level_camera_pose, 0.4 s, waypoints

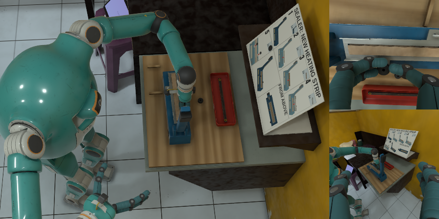R -87 1269 411, 54 30 79, 82 4 -57, 126, tips 0 -75 146, 12 74 147, -12 74 147. L 117 1712 897, 0 100 0, -8 0 100, 10, tips 0 17 130, 12 -3 129, -12 -18 132. Base. Camera 1816, 2 89 45, 100 -2 0
R478817353554530579582504443126t500500500i500500500m500500500 L529928474500600500492500600010t500500500i500500500m500500500 B500500500

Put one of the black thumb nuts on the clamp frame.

L529930474500600500492500600007t500499500i500499501m500501500
